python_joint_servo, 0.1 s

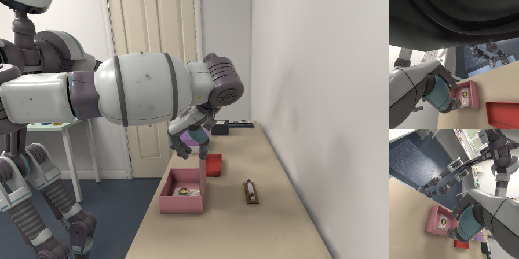R joints 98 34 -79 67 122 -102 -141, 752 -153 1024, 8 41 -91, -98 19 0, 32, tips 21 32 153, 30 84 155, 6 84 154. L joints 72 41 -40 91 106 -102 -107, 676 187 1037, 21 -33 -92, 82 58 -2, 32, tips 21 -32 153, 30 -84 155, 6 -84 154. Torso joints 506. Base. Camera 932 -795 1295, -25 92 -29, 97 24 -6
right.servo_j([1.708, 0.596, -1.380, 1.170, 2.121, -1.785, -2.452])
right.gripper.move(0.032)
right.move_thumb(0.021, 0.032, 0.153)
right.move_index(0.030, 0.084, 0.155)
right.move_middle(0.006, 0.084, 0.154)
left.servo_j([1.257, 0.712, -0.706, 1.582, 1.845, -1.784, -1.863])
left.gripper.move(0.032)
left.move_thumb(0.021, -0.032, 0.153)
left.move_index(0.030, -0.084, 0.155)
left.move_middle(0.006, -0.084, 0.154)
torso.move(0.506)
base.move(0.000, 0.000, 0.000)

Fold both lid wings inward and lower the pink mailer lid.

right.servo_j([1.710, 0.598, -1.378, 1.174, 2.122, -1.785, -2.450])
right.move_thumb(0.022, 0.032, 0.153)
left.servo_j([1.306, 0.666, -0.775, 1.513, 1.835, -1.791, -1.979])
left.move_thumb(0.022, -0.032, 0.153)
left.move_index(0.030, -0.083, 0.154)
torso.move(0.505)
